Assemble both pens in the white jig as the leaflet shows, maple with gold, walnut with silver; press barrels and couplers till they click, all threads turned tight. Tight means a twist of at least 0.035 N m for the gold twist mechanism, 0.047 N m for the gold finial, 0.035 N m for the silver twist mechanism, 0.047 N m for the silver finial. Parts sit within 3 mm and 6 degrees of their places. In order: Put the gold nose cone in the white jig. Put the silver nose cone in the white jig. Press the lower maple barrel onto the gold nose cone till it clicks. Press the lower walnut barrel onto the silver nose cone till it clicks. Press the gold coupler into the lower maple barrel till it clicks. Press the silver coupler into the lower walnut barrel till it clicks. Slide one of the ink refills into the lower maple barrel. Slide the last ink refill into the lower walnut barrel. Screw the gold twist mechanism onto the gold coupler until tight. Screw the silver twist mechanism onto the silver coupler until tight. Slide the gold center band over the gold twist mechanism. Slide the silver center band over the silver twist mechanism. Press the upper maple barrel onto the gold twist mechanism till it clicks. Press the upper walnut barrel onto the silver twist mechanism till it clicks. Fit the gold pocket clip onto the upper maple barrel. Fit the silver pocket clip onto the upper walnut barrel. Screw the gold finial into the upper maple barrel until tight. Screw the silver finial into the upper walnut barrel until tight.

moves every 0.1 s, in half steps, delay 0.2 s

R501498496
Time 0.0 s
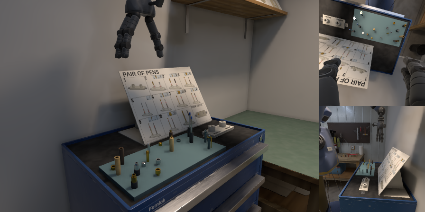C514 R487497424500600499437500422153t500408677i515590678m485590678e598396441

hold
R500498497
R500498497e495496509
Re494492513
Re495490515
R501500496e494490516
Re493488518
Re491486519
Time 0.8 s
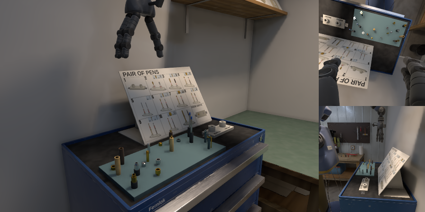C514 R487497424500600499437500422153t500408677i515590678m485590678e597394443

Re491484519
Re491482519
Re490482518
Re489482519
Re489482519
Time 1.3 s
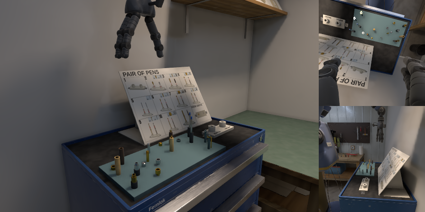C514 R487497424500600499437500422153t500408677i515590678m485590678e595388447

Re489482519
Re489482519
Re490482518
Re490482518
Re488482516
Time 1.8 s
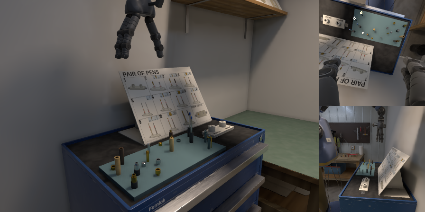C514 R487497424501600499437500422153t500408677i515590678m485590678e592382451

R501496496e490484515
Re492490512
Re494494510
Re495494509
R500494497
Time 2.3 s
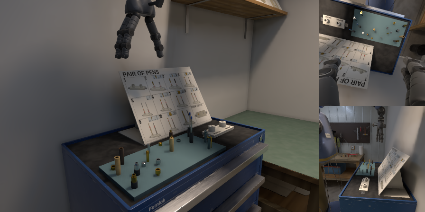C514 R487497424500600499437500422153t500408677i515590678m485590678e589377454

hold
hold
hold
hold
hold
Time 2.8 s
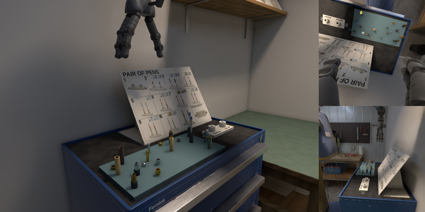C514 R487497424500600499437500422153t500408677i515590678m485590678e589376455

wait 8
R501504490t500506500i500494500m500494500
R499510483500502500500t500512500i500488500m500488500
R498516477
R500520473500504500500t500510499i500490499m500490499
R499526467500506500500t500507499i500489499m500489499
R499528462502506501500t500506500i500489500m500489500
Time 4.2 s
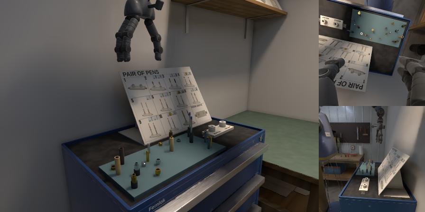C514 R487500420500600499436500423134t500421677i515577678m485577678e586378455

R499534459500506500500t500506500i500488500m500488500e470514504
R500538455500508500500t500507500i500487500m500487500
R499542452500512500500t500508500i500488500m500488500
R498544451500512500500t500508500i500488500m500488500
R498544448499512502500t500508500i500488500m500488500
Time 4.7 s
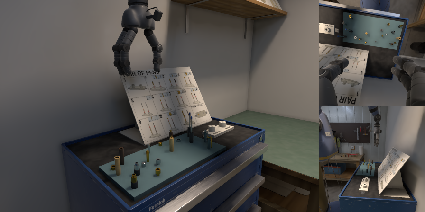C514 R487511409501600500430500429105t500431677i515559678m485559678e577382455

R498544448499514502500t500509500i500488496m500488496e462526501
R499546449500514500500t500509500i500488491m500488491e459526496
R499546449500514500500t500510500i500487484m500487484e456530496
R498544448500514503500t500510500i500488486m500488486
R498544448500514503500t500511496i500489491m500489491
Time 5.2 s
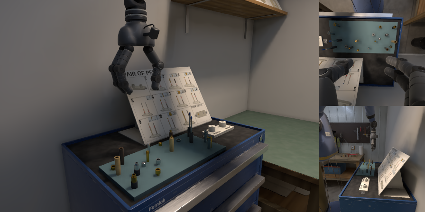C514 R486525396501600500421500439073t500444677i515540669m485540669e565389454

R499546449500514500500t500512489i500490496m500490496
R499546449500514500500t500512485i500490499m500490499
R499544449500514500500t500512486i500494500m500494500e455532488
R499544449499514502500t500510491i500495500m500495500e455532485
R498544448499512502500t500508496i500496500m500496500
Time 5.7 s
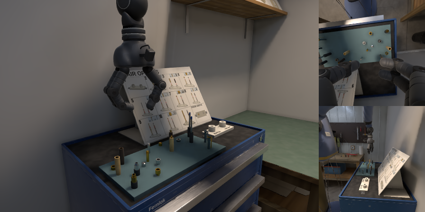C514 R485538382500600500413501451039t500463663i515525660m485525660e551397450

R498546448500512500500t500506499
R498546451500512500500t500505500
R499544452500510500500t500507500
R500542455499508502500t500504499i500498499m500498499e459534477
R499538459500506503500t500503500i500501500m500501500e465530483
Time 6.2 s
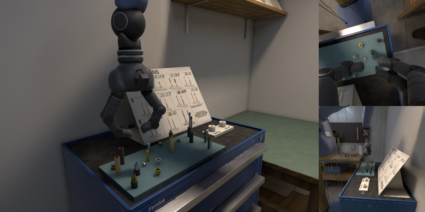C514 R485551369501600500408501461025t500473659i515521660m485521660e537407444

R500534463502504501500t500501499i500499499m500499499e468532485
R499532467500504500500t500502500i500501500m500501500e472530489
R498526475t500501500
R499522480t500501501
R500518484
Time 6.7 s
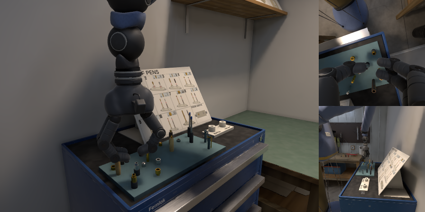C514 R484561360500600500406500465021t500477658i515521660m485521660e528414439

R501514490
R501506493
R501500496
hold
hold
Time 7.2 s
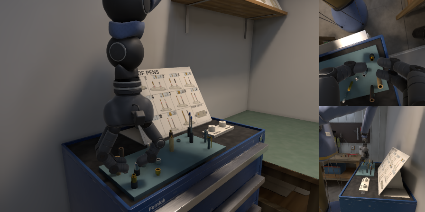C514 R484564358500600500406500465021t500477659i515521660m485521660e526418438

hold
hold
R501496496
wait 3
R500508494
R500516494
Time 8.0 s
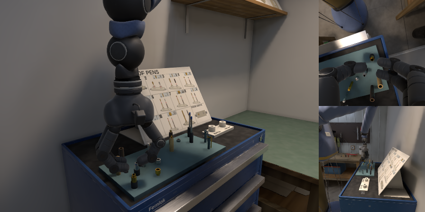C514 R484564358500600500406500465021t500477659i515521660m485521660e526417438

R498522496
R500522497e493516499
R500520497
R500514497
hold
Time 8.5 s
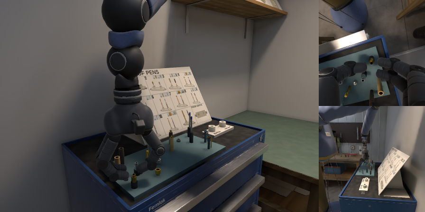C514 R484570358500600500406500465021t500477659i515521660m485521660e524421437

hold
Rt500504500i500496500m500496500
Rt500505500
Rt500505500i500495500m500495500
Rt500504500i500495500m500495500
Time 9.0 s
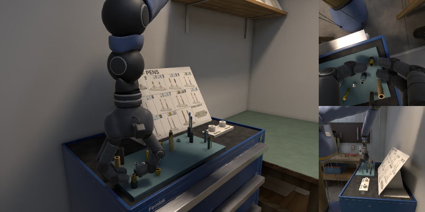C514 R484571358500600500406500465016t500480659i515518660m485518660e523422437

Rt500503500i500495500m500495500
Rt500503500i500495500m500495500
Rt500504500i500495500m500495500
Rt500504500i500495500m500495500
Rt500499499i500501500m500495500
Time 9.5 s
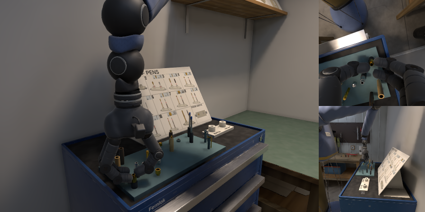C514 R484571358500600500406500465005t500485659i515512660m485512660e523422437

Rt500501499i500499499m500501500
Rt500503497i500497498m500500499
Rt500506497i500495498m500499498
hold
hold
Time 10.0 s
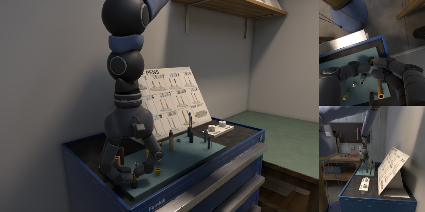C514 R484571358500600500406500465003t500485659i515512660m485509659e523422437

R500484497
R500466497i500494497m500499500
R504448501
R510436506e531452511
R523432525e549446526
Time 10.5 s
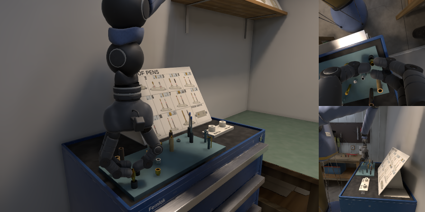C514 R484564358500600500406500465001t500486659i515513661m485507658e526418438

R537436548e568454546
R551450566e582464561
R558464577e588476566
R560474581e591482566
R561478579e594486563
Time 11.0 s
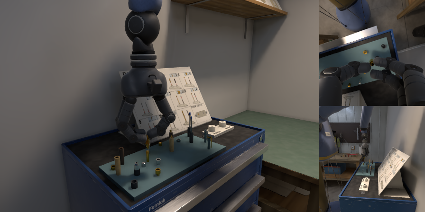C514 R495549373499600500406499465001t500486659i515513661m485507658e546405451

R561480579e599488560
R562480581e605490556
R562480578e607494556
R562478581e610496550
R562480581e614498546
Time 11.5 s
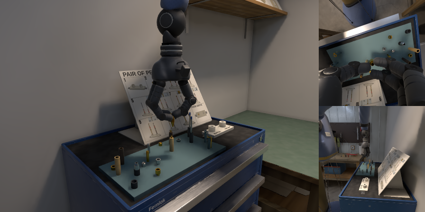C514 R513544397499600500406499465001t500486659i515513661m485507658e574402467

R561480579e615502539
R561480579e619504534
R562478581e620508530
R561478579e621512525
R560480581e619516519
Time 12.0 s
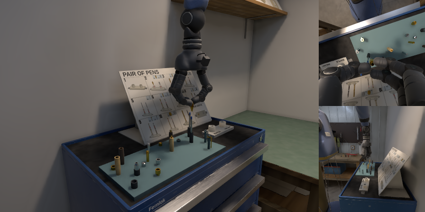C514 R530539420499600500406499465001t500486659i515513661m485507658e608402477

R560484581e616522516
R561488582e614526512
R558506580e601536511
R553528573e582548513
R534556546e539546516
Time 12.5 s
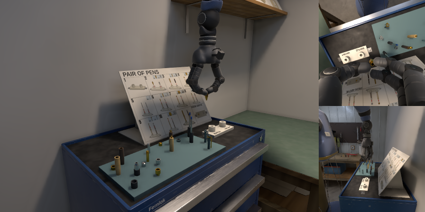C514 R547537444499600499406499465001t500486659i515513661m485507658e640409482

R514576520e499550520
R502576504e486568525
R500564497e500582527
R501546496e509574521
R503530497e508548512
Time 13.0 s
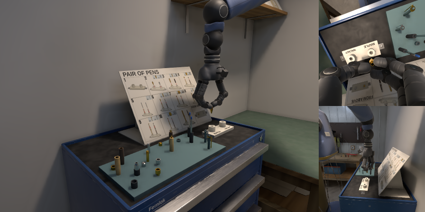C514 R551555451500600500406500465001t500486659i515513661m485507658e643425487

R501514496t500504498i500493496
hold
hold
hold
hold
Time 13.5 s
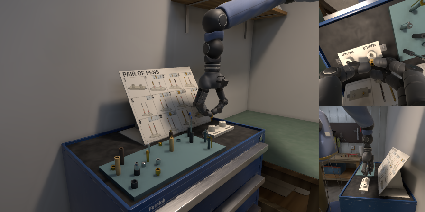C514 R552560450500600500406500465001t500486659i515512661m485507658e643431489

R501502498e510516504
R501504498e512526505
R501506496e513530506
R502506494e512526505
R502506494
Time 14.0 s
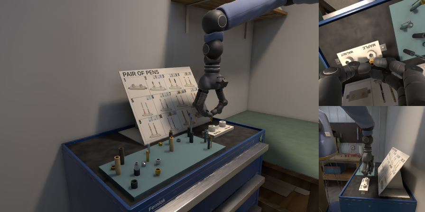C514 R552561451500600500406500465001t500486659i515512661m485507658e644434489

R502506494
R500506494
R501506496
R501506496
R501506496
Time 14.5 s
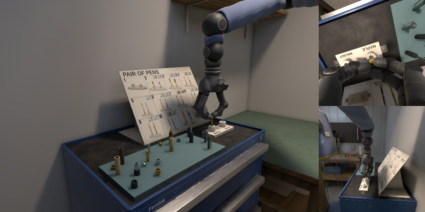C514 R552564450500600500406500465001t500486659i515512661m485507658e643437490

R500506497
R500508497
R501508496
R503508497
R501508498
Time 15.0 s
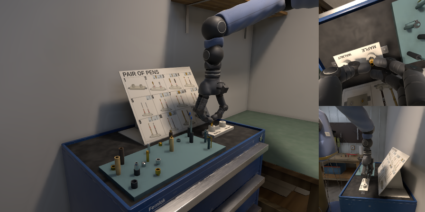C514 R552566450500600500406500465001t500486659i515512661m485507658e643438490

R500508497
R500506497
R500502497
R500502497
R500502497
